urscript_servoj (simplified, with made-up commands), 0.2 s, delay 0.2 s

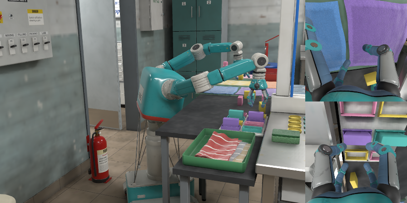R joints 81 104 -52 69 -80 110 65, 411 -644 95, 0 0 -100, -26 97 0, 59, tips 0 -36 123, 37 0 123, 0 36 123, -37 0 124. L joints 132 25 -99 48 -63 89 59, 612 42 111, 20 4 -98, 96 20 21, 43, tips 0 28 123, 97 0 108, 0 -29 123, -96 0 108. Torso joints 188. Base. Camera -312 -2133 509, 13 96 -24, 99 -14 -3
right: servoj([1.4196, 1.8115, -0.9044, 1.2081, -1.3996, 1.9216, 1.1357])
right: rq_move(135)
right: set_thumb([0.000, -0.036, 0.123])
right: set_index([0.037, 0.000, 0.123])
right: set_middle([0.000, 0.036, 0.123])
right: set_ring([-0.037, 0.000, 0.124])
left: servoj([2.3043, 0.4400, -1.7275, 0.8357, -1.0913, 1.5459, 1.0211])
left: rq_move(167)
left: set_thumb([0.000, 0.028, 0.123])
left: set_index([0.097, 0.000, 0.108])
left: set_middle([0.000, -0.029, 0.123])
left: set_ring([-0.096, 0.000, 0.108])
set_torso([0.188])
set_base([0.000, 0.000, 0.0000])

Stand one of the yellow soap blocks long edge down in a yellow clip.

right: servoj([1.4735, 1.6900, -0.8613, 1.3324, -1.4102, 1.9578, 1.3012])
right: rq_move(139)
right: set_thumb([0.000, -0.035, 0.123])
right: set_index([0.036, 0.000, 0.123])
right: set_middle([0.000, 0.035, 0.123])
right: set_ring([-0.034, 0.000, 0.123])
left: set_middle([0.000, -0.028, 0.123])
left: set_ring([-0.096, 0.000, 0.109])
set_base([0.000, 0.000, -0.0003])
